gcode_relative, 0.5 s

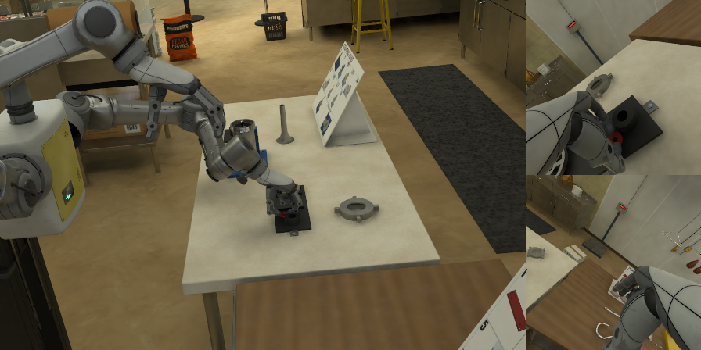R 524 -427 1389, 0 0 -100, 100 0 0, 104, tips 9 -10 133, 25 112 135, 7 113 135, -11 113 131. L 684 78 897, 0 0 -100, -100 -1 0, 7, tips 17 -34 122, 18 -69 123, 7 -47 74, -11 -45 66. Base. Camera 694 -1438 1794, -3 89 -45, 100 -1 -10

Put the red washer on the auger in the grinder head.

T1 G91 G1 X-0.1 Y0.0 Z0.0
T2 G91 G1 X-0.7 Y17.9 Z9.8 A0.3 B-0.5 C-10.3 S4.1
